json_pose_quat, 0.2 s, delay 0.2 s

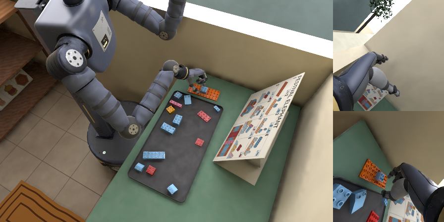R 538 -8 853, 50 -29 -82, 49 87 -1, 26, tips 15 18 124, 15 76 125, 6 43 74, -10 41 66, -22 39 60. L 600 9 1360, 30 -95 -1, -95 -30 5, 96, tips 15 12 123, 21 -106 124, 4 -106 125, -13 -107 122, -28 -104 102. Camera 520 -726 1785, -12 51 -85, 99 14 -5
{"right": {"position": [0.538, -0.008, 0.853], "rotation": [0.289, 0.241, 0.923, -0.080], "gripper": 0.026, "thumb": [0.015, 0.018, 0.124], "index": [0.015, 0.076, 0.125], "middle": [0.006, 0.043, 0.074], "ring": [-0.010, 0.041, 0.066], "little": [-0.022, 0.039, 0.060]}, "left": {"position": [0.600, 0.009, 1.360], "rotation": [0.430, 0.582, -0.407, 0.557], "gripper": 0.096, "thumb": [0.015, 0.012, 0.123], "index": [0.021, -0.106, 0.124], "middle": [0.004, -0.106, 0.125], "ring": [-0.013, -0.107, 0.122], "little": [-0.028, -0.104, 0.102]}}

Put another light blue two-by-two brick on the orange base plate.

{"right": {"position": [0.515, -0.014, 0.860], "rotation": [0.273, 0.247, 0.927, -0.075], "little": [-0.021, 0.039, 0.060]}}
